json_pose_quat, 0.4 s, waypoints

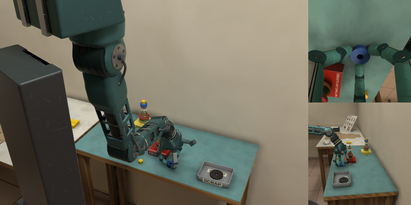R 458 122 19, 0 0 -100, -100 -5 0, 33, tips 0 -24 153, 22 13 153, -21 12 153. Base. Camera -330 -638 949, 59 64 -50, 73 -68 -2
{"arm": {"position": [0.458, 0.122, 0.019], "rotation": [0.001, -0.724, 0.690, 0.002], "gripper": 0.033, "thumb": [0.000, -0.024, 0.153], "index": [0.022, 0.013, 0.153], "middle": [-0.021, 0.012, 0.153]}, "base": [0.000, 0.000, 0.000]}

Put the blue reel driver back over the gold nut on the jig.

{"arm": {"position": [0.459, 0.122, 0.026], "rotation": [0.000, -0.710, 0.704, 0.003], "gripper": 0.016, "thumb": [0.000, -0.013, 0.148], "index": [0.008, 0.005, 0.146], "middle": [-0.008, 0.005, 0.146]}}
